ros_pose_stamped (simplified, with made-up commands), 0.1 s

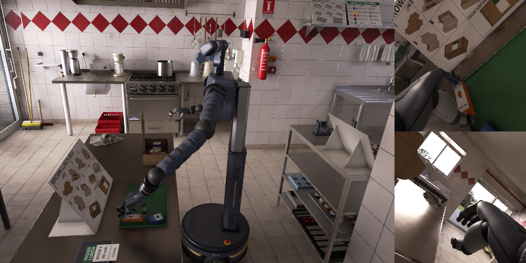R 365 -303 1002, 66 11 -74, 73 12 67, 35, tips 15 22 124, 21 73 125, 4 72 125, -13 73 122, -28 75 109. L 415 757 929, -1 9 -100, -100 -10 0, 80, tips 15 -1 125, 24 -96 126, 7 -97 125, -10 -43 56, -22 -42 51. Base. Camera 127 1734 1740, 2 -92 -38, -100 -4 3
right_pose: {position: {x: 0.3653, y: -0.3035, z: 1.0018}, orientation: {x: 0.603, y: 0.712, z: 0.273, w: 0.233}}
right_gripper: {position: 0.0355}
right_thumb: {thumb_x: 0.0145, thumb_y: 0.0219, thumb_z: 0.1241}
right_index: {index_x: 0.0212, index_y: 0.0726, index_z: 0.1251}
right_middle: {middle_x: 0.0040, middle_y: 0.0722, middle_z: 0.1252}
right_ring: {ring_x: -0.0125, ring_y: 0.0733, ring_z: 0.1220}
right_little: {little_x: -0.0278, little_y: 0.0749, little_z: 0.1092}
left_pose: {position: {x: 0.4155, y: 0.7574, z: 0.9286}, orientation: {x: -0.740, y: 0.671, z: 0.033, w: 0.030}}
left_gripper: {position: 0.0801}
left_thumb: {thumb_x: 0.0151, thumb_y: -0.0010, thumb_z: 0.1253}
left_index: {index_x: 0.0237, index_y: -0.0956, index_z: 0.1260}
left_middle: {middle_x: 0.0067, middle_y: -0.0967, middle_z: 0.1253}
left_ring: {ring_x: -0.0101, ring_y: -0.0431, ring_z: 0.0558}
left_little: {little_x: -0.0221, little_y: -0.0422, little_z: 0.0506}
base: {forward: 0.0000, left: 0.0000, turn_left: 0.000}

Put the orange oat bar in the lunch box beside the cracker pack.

right_pose: {position: {x: 0.3653, y: -0.3037, z: 1.0016}, orientation: {x: 0.603, y: 0.712, z: 0.273, w: 0.233}}
right_gripper: {position: 0.0356}
right_thumb: {thumb_x: 0.0146, thumb_y: 0.0217, thumb_z: 0.1241}
right_middle: {middle_x: 0.0040, middle_y: 0.0720, middle_z: 0.1246}
right_ring: {ring_x: -0.0125, ring_y: 0.0733, ring_z: 0.1219}
right_little: {little_x: -0.0280, little_y: 0.0750, little_z: 0.1092}
left_pose: {position: {x: 0.4155, y: 0.7575, z: 0.9494}, orientation: {x: -0.739, y: 0.672, z: 0.032, w: 0.030}}
left_gripper: {position: 0.0652}
left_thumb: {thumb_x: 0.0159, thumb_y: -0.0177, thumb_z: 0.1259}
left_index: {index_x: 0.0226, index_y: -0.0868, index_z: 0.1272}
left_middle: {middle_x: 0.0065, middle_y: -0.0888, middle_z: 0.1254}
left_ring: {ring_x: -0.0102, ring_y: -0.0434, ring_z: 0.0557}
left_little: {little_x: -0.0214, little_y: -0.0413, little_z: 0.0512}
base: {forward: 0.0002, left: 0.0000, turn_left: 0.000}
